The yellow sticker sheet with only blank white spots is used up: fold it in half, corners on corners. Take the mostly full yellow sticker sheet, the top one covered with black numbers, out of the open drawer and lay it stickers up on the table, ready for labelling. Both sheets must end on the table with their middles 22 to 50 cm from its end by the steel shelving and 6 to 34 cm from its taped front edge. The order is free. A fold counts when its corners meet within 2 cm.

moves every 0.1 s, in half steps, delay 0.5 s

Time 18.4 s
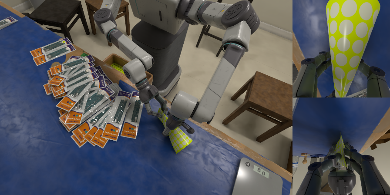C557 R526664333555558440574500568000t500492644i512509645m488509645e454631457 L539675319501600501426501432038t500530645i512475647m488475647e592581389

L501494504i500497500
Lm500497500
Rt500499500
Ri500501501m500501501 L499496504
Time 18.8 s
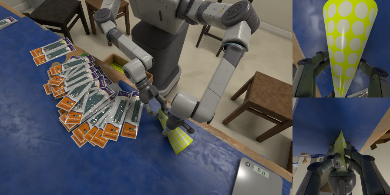C557 R526664332555558440574500568003t500490645i512511646m488510646e454631457 L539675319501600501426501432051t500537645i512469647m488470647e592581389

hold
hold
hold
R500496506
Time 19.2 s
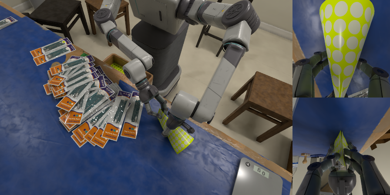C557 R527664332555558440574500568005t500489645i512511646m488511646e454631457 L539675319501600501426501432055t500537645i512464646m488465646e592581390

hold
R498496507
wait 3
Lt500502500i500497500m500497500
hold
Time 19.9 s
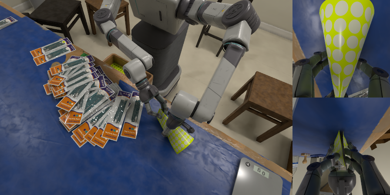C557 R527664333555558440574500568006t500489645i512512647m488511647e454631457 L539675319501600501426501432055t500537645i512464646m488465646e592580390

Li500498500
hold
Lt500503500i500497500m500497500
Lm500497500
L501496504
hold
Lt500504500i500497500m500496500
Li500497500
L501494504m500497500
hold
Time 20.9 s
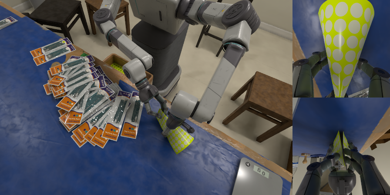C557 R526664333555558440574500568006t500489645i512512647m488511647e454631457 L539675319501600501426501432063t500541645i512460646m488461646e592581390

Lt500503500i500496500m500497500
Li500497500
hold
hold
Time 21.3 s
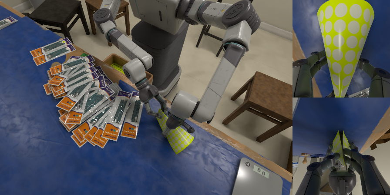C557 R526664333555558440574500568006t500489645i512512647m488511647e454631457 L539675319501600501426501432070t500544645i512458646m488457646e592580390

Lt500503500i500497500m500497500
L501490502m500497500
L501484502t500503500i500497500m500497500
L503474501t500504500i500496500m500496500
L503466501t500503500m500497500
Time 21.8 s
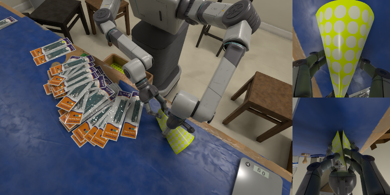C557 R526664333555558440574500568006t500489645i512512647m488511647e454631457 L539675319501600501426501432076t500547645i512454646m488454646e593580390

L504456501t500505500i500494500m500495500
R502496506497500503500 L504450499498500501500t500502500i500498500m500498500
R505494509487500512500e496492499 L506446498t500506500i500494500m500494500
R508492512479500521500 L508446498t500502500i500498500m500498500
R509492514477500526500 L509446495500498500500t500505500i500495500m500495500
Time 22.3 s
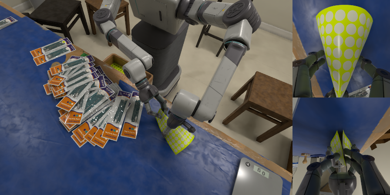C557 R526664333555558440574500568006t500489645i512512647m488511647e454631457 L539672319501600501426501432084t500551645i512450647m488450647e593579391

R509494514477500526500 L509450495t500499500i500500499m500499500
R511494513474500525500 L512456492500496500500t500499500i500501500m500501500
R511494513474500525500 L514462491500494500500t500495500i500504500m500504500
R511494513475500527500 L516464491500494500500i500502500m500502500
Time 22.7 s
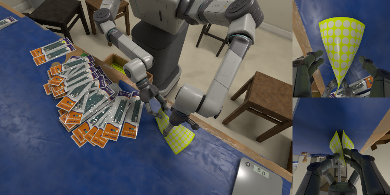C557 R527664333553557438574505568006t500489645i512512647m488511647e452630457 L540664318500600500426500432091t500555645i512447647m488447647e594577392

R510494512477500526500 L516468491500496500500t500500501i500501500
R511496513479498528500 L516468491500494500500t500497500i500505500m500505500
R510500512479498528500 L516468491500494500500i500506500
R510500512480496529500 L516468491500494500500
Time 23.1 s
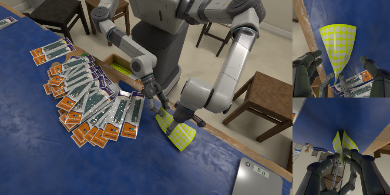C557 R529663335541554427570533564006t500489645i512512647m488511647e449630458 L543653316500600500428500431094t500556645i512445646m488445647e595574394

R512502513482496531500 L516470491498496501500t500494500i500505500m500505500
R512502513485496532500 L513474494498496501500t500492500i500506500m500505500
R512506513485496532500 L511478494500496500500t500491500m500505500
R512506511485496532500 L508482498i500505500m500505500
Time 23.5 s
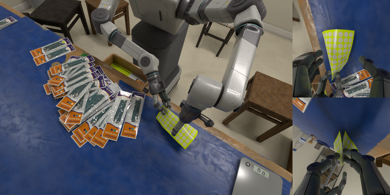C557 R530662337533550420562553558006t500489645i512512647m488511647e449632458 L545648314500600500430500428090t500554646i512447646m488447647e595573394

R510506512487496531500 L504488499t500498500i500505500m500505500
R512506513487494531500 Lt500496500i500505500m500505500
R512506513485494532500 Lt500496500i500505500m500505500
R512506511486496534500 Lt500495500i500505500m500505500
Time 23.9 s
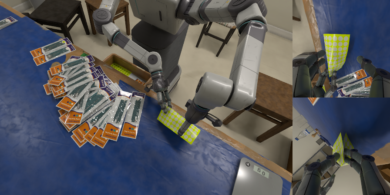C557 R533663338525546415547572552006t500489645i512512647m488511647e451632457 L549643311500600500433500426077t500548646i512454646m488453647e596573395

R510506512487496533500 Lt500495500i500505500m500505500
R512506513487496531500 Lt500495500i500505500m500505500
R510506512488496527500 Lt500496500i500504500m500505500
R507500508493498517500 Li500502500m500502500
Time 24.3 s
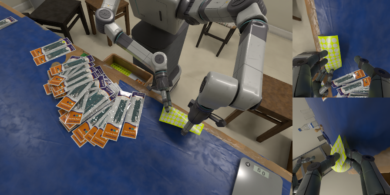C557 R535665340518542411527585545006t500489645i512512647m488511647e454630457 L550641310500600500434500425066t500542645i512460646m488459647e595573394

hold
Lt500498500i500501500m500501500
Lt500495499i500504499m500504499
Lt500499500i500501500m500502500
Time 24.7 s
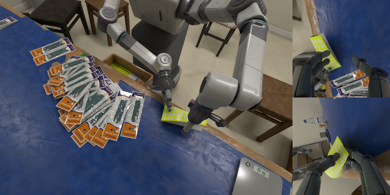C557 R537667342511536408504593537006t500489645i512512647m488511647e457628456 L550641310500600500434500425054t500536645i512465646m488464647e595573395

Lt500501500m500501500
R501498502
hold
hold
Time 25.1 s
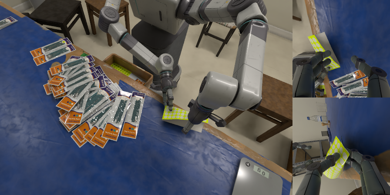C557 R538668343509534407497594534006t500489645i512512647m488511647e459628456 L550641310500600500434500425050t500533646i512467646m488466647e595573394

R499496503
hold
L501496504500498500500t500499500i500501500m500501500
R494496495 L507498508500492500500t500498500m500502500
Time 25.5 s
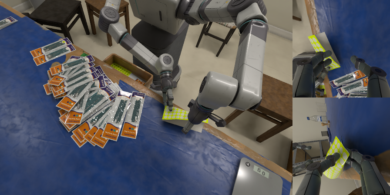C557 R538668343510534407497594534006t500489645i512512647m488511647e459628456 L550641310500600500434500425047t500533645i512468646m488468646e595573394

R486496490e504498499 L516500516500482500500t500499500m500501500
R481496485e502498499 L524502522500476500500
R480494483e502500499 L524502524500474500500t500496500i500503500m500503500
R480496483e504504501 L522502522500476500500t500497500
R480496483 L524504522499476498500t500495500i500505500m500505500
R479496481 L524502522499476498500t500496500i500505500m500505500
R482498483 L524504522500474500500t500499500i500500501m500501500
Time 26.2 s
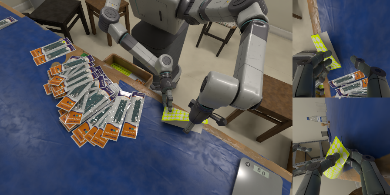C557 R536668341510534407497594534006t500489645i512512647m488511647e459627455 L552641312500600500440500420045t500532645i512469646m488469646e598572396

R486496490 L522504522500474500500t500496499i500503499m500503499
R493496498 L524504522500476500500t500497500i500503500m500503500
L516500518500482500500t500498500i500502500m500501500
R499496503 Lt500501501i500500501m500499501
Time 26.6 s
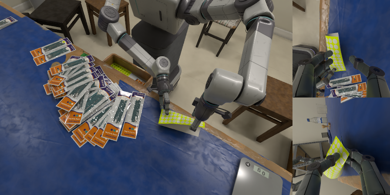C557 R533668337509534407497594534006t500489645i512512647m488511647e458627456 L556643315500600500453500412039t500529645i512472646m488472646e602570399

L501496504t500500501i500501500m500500501
Lt500496499i500503499m500503499
Lt500499500i500501500m500501500
Li500501500m500501500
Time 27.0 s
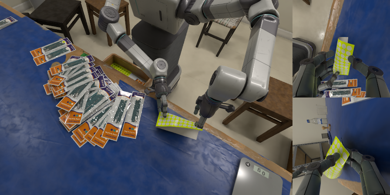C557 R530668334510534407497594534006t500489645i512512647m488511647e458627456 L561644320500600500472500404031t500524645i512476646m488476646e608569402

Lt500501500i500501500m500501500
Li500501500m500501500
hold
hold
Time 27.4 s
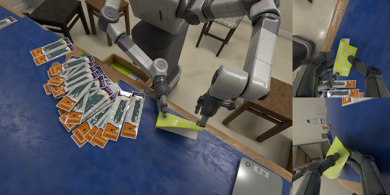C557 R530668334510534407497594534006t500489645i512512647m488511647e458627456 L562644320500600500474500404030t500524646i512476647m488476647e608569402

L501518502
L502538499
R501496504 L502550499
L502544499
L503538501
L503534503
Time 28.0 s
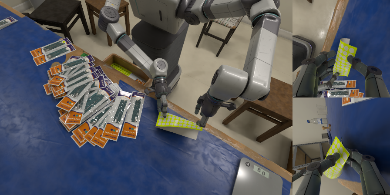C557 R530668334510534407497594534006t500489645i512512647m488511647e458627456 L562644320500600500473500404028t500523645i512478646m488478646e608569402

L504534505
L504534505
L504534505
L503532503
